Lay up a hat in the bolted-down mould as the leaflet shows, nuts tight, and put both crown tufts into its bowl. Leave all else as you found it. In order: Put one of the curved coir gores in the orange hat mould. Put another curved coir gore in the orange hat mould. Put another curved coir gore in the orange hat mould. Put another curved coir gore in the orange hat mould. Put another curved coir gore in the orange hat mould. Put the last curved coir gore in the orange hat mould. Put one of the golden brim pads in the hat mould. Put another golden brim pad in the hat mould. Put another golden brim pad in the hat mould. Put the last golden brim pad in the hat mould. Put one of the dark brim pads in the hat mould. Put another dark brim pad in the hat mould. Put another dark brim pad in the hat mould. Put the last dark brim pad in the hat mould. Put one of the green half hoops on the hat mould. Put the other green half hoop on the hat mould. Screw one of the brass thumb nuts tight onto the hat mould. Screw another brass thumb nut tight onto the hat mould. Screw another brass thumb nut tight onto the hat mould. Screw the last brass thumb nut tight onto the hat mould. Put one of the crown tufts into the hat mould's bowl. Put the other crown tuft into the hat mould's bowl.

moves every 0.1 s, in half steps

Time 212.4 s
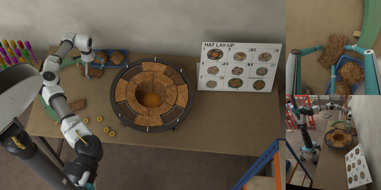C562 R411937520500600500519500598085t500452700i542524699m457525699e381837438

Rt500512500i490494500m510494500
Rt500512500i490494500m510494500
Rt500506500i490494500m510494500
Rt500503499i497497499m504497499
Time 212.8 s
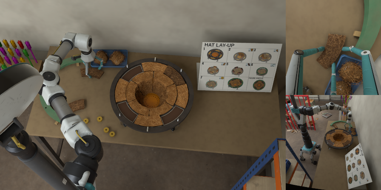C562 R411937520500600500519500598068t500459700i533520700m465522700e381837438

Rt500504499m503496499
hold
Rt500505499
Ri499498500m502496499
hold
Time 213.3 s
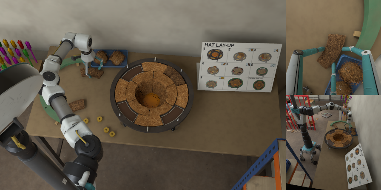C562 R411937520500600500519500598068t500459699i534520699m465521699e381837438

hold
hold
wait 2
R502476496
R504456496
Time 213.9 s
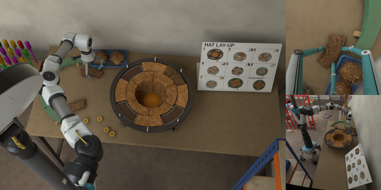C562 R411937520500600500519500598067t500460699i534520699m465521699e381837438

R513440493502494500500e506466505
R529432488500488500500e510460505
R555422481500478500500
R578412474500470500500
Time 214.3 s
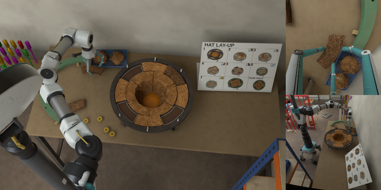C562 R415926519500600500512500599067t500460699i534520699m465520699e381828437

R596402470500462500500t500505500i498497500m504495500
R604396465500458500500e535434511
R608394465500456498500e543432513
R609396463500456498500
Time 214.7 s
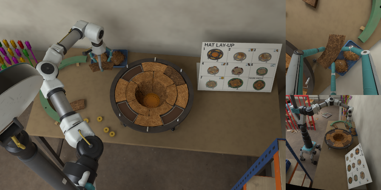C562 R431909514500600501489499599065t500461699i533519699m465519699e385816438

R613404463500454498500
R619416462500452498500
R627448460498448500500e570468524
R629480459498448500500e577478528
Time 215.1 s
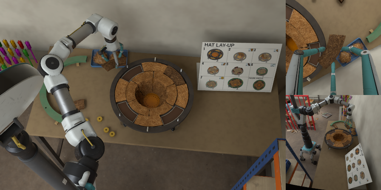C562 R451895508500600501462499592065t500461699i533519699m465519699e393806440

R615516464500454500500
R594538470500464498500
R566540477500474498500
R543530484500484498500
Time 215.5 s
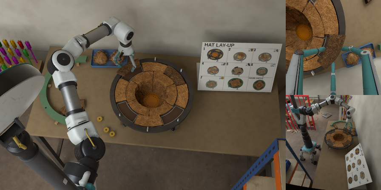C562 R469900503500600500441500581064t500461699i533518699m466519699e403805444

R523516490
hold
Ri497499499
hold
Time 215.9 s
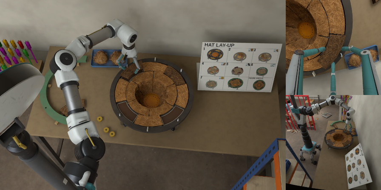C562 R472902503500600500439500579064t500462699i533518699m466519699e405806445

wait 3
Ri500499500
R500498498
hold
hold
Rt500506499i498497500m505497499
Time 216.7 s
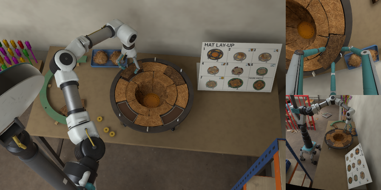C562 R471902503500600500439500579063t500462699i532518699m466518699e405807445

hold
hold
R500512496500498502500
R500526494
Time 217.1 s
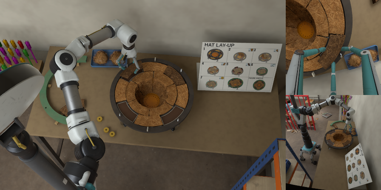C562 R471903503500600500438500579062t500463699i532518699m467519699e405807445

R502530494
R502526496500498500500
R502520496t500504500i497499500m505495500
R502518496t500503500i498499500m504496500
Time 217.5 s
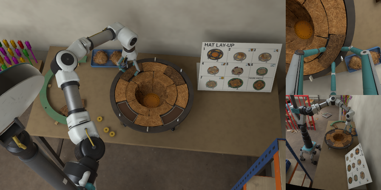C562 R471908502500600500437500578061t500463699i532518699m467519699e405809446

Rt500501500i499500500m501499500
R500502496t500499500i501500500m499501500
R500498498t500499500i502500500m498501500
R500496498t500498500i504501500m497501500
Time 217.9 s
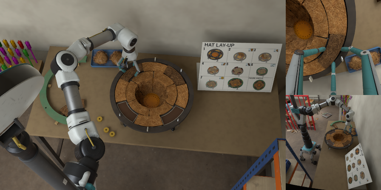C562 R471909502500600500437500578063t500462699i532518699m467519699e405809446

Rt500498500m497502500e514500505
Rt500494500i506504500m494503500
Rt500493500i506504500m493504500
Rm496502500
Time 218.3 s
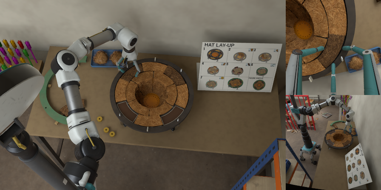C562 R471909502500600500437500578078t500455699i539522699m460523699e406808446

R502496498
hold
hold
R498474494t500497500i503502501m498501501
R489454491
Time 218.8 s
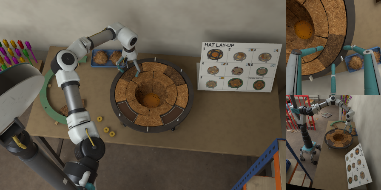C562 R471907502500600500437500578083t500452699i541524699m458524700e406808445

R460446475500502500500m499501500
R426456460500504500500
R393472445500506500500
R372486436500506500500e395484438
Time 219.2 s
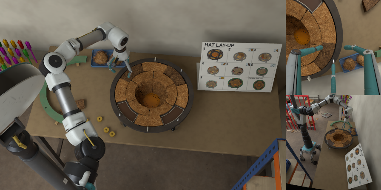C562 R458900496500600501439499579085t500451699i542525700m458524699e395803439

R364504431500506500500e390494431
R362520429500506500500e394502426
R364534431498508500500e402514428
R366542431498508500500
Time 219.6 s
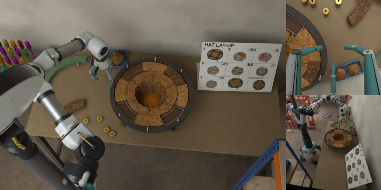C562 R435904484500600501443500582085t500451699i542525700m458525699e375802425

R368548433498508502500
R368552433
R368556434498506502500
R370558434500506500500e431536417
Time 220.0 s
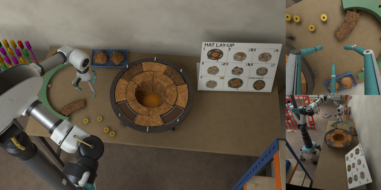C562 R412914473500600500446500584085t500451699i542525700m458525699e360806410

R374556436500508500500e439532417
R383552439
R403544448500506502500
R424534460
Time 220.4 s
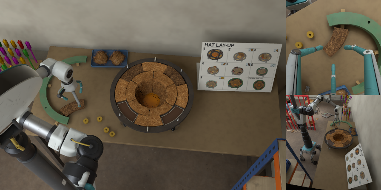C562 R392923463500600501449500586085t500451699i542525700m458525699e350811394

R452522474
R471512484
hold
hold
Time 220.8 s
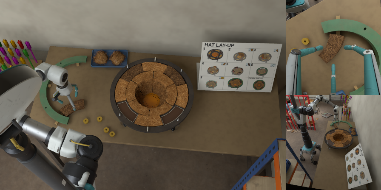C562 R387925461500600500449499586085t500451699i542525700m458525699e347813389

hold
hold
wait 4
R502516498
R502534498500502498500
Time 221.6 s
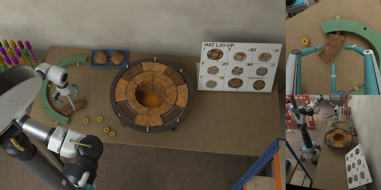C562 R387927461500600500449499586085t500451699i542525700m458525699e347813390

R502542498
R502538498
R502530496
R502526496e503514516
